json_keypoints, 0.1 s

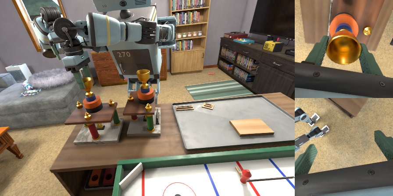R 361 -266 1140, 12 23 -97, 88 -47 0, 110. L 575 -42 1072, 0 0 -100, 99 17 0, 57. Base. Camera 1039 363 1301, -82 -25 -52, -23 97 -10
{"right": {"points": [346.4, -293.0, 1255.8, 303.8, -235.5, 1139.7, 418.6, -296.5, 1140.1]}, "left": {"points": [574.9, -42.2, 1192.1, 612.8, -35.6, 1072.1, 537.0, -48.6, 1072.0]}, "base": [0.0, 0.0, 0.000]}

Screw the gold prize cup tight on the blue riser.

{"right": {"points": [346.9, -293.3, 1255.9, 304.2, -235.7, 1139.7, 419.0, -296.7, 1140.1]}, "left": {"points": [575.0, -43.2, 1192.1, 612.9, -44.2, 1072.1, 537.2, -41.9, 1072.1]}, "base": [0.0, -0.1, 0.000]}
